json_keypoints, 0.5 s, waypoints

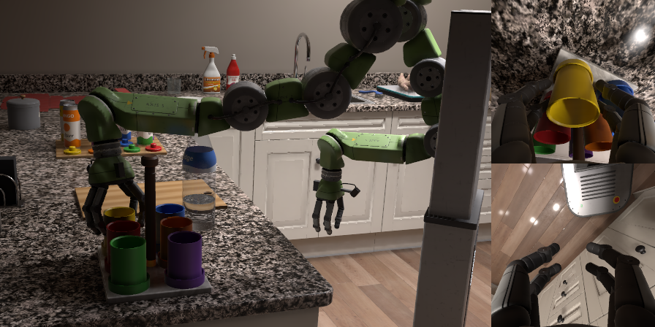R 247 -200 809, 0 0 -100, 12 99 0, 40, tips 18 -28 147, 18 28 146, -18 28 146, -18 -28 146. L 533 462 984, -23 11 -97, -42 -91 0, 67, tips 19 42 147, 18 -41 146, -18 -41 147, -18 42 147. Base. Camera -202 1515 1471, 37 -89 -26, -92 -40 3
{"right": {"points": [246.2, -199.5, 928.9, 242.9, -229.6, 809.0, 250.2, -170.3, 808.8], "thumb": [18.4, -27.6, 146.6], "index": [18.4, 28.1, 146.2], "middle": [-18.4, 28.1, 146.2], "ring": [-18.4, -28.1, 146.2]}, "left": {"points": [560.8, 448.7, 1099.7, 514.2, 422.2, 983.8, 551.0, 500.9, 983.7], "thumb": [18.6, 41.5, 146.5], "index": [18.4, -41.3, 146.5], "middle": [-18.4, -41.3, 146.6], "ring": [-18.4, 41.7, 146.7]}, "base": [0.0, 0.0, 0.000]}

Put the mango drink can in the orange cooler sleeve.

{"right": {"points": [246.0, -199.4, 928.9, 242.7, -229.7, 809.0, 250.1, -170.0, 808.8], "thumb": [18.4, -27.8, 146.7], "index": [18.4, 28.4, 146.3], "middle": [-18.4, 28.4, 146.3], "ring": [-18.4, -28.4, 146.3]}, "left": {"points": [556.5, 449.6, 1138.0, 513.0, 430.5, 1021.9, 546.4, 495.4, 1021.6], "thumb": [18.6, 37.7, 146.0], "index": [18.4, -35.3, 145.9], "middle": [-18.4, -35.4, 146.1], "ring": [-18.4, 36.2, 146.2]}, "base": [0.0, -0.1, 0.000]}
